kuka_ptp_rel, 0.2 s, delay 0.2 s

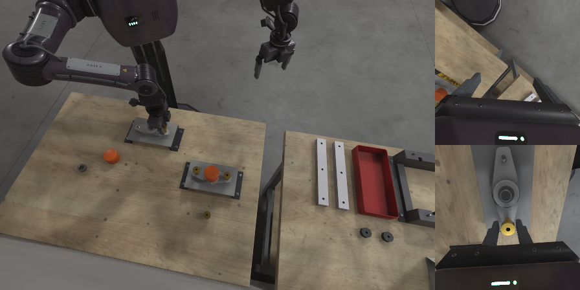R joints 95 25 -111 104 -71 0 112, 425 -76 90, -1 0 -100, -83 55 1, 35. L joints -28 133 21 102 -67 33 128, 471 374 276, 0 0 -100, 0 100 0, 110. Torso joints 803. Base. Camera 973 -83 896, -42 20 -89, 41 91 1

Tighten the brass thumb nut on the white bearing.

R: PTP_REL {A1 2.31, A2 -1.31, A3 -2.62, A4 0.20, A5 1.92, A6 1.66, A7 -21.28}
L: PTP_REL {A1 0.14, A2 0.07, A3 0.00, A4 -0.08, A5 -0.13, A6 0.17, A7 -0.10}
SET_torso({t1 -1.4})
